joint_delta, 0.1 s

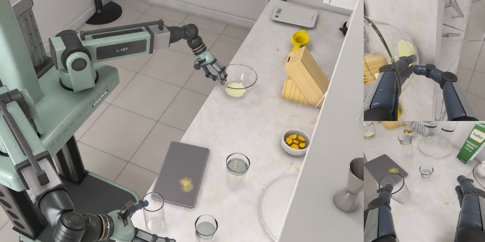R joints 29 95 86 55 -85 3, 616 -254 1086, 51 65 -57, 82 -56 9, 126, tips 0 -75 146, 12 74 147, -12 74 147. L joints 52 83 56 35 -65 -68, 487 531 927, 61 -5 -79, -79 7 -61, 0, tips 0 -11 128, 12 -25 150, -12 -24 150. Torso joints 671. Camera 891 -668 2018, -29 61 -73, 90 44 0

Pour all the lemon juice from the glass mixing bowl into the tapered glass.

L500524497493480516500t500491491i500519495m500519494
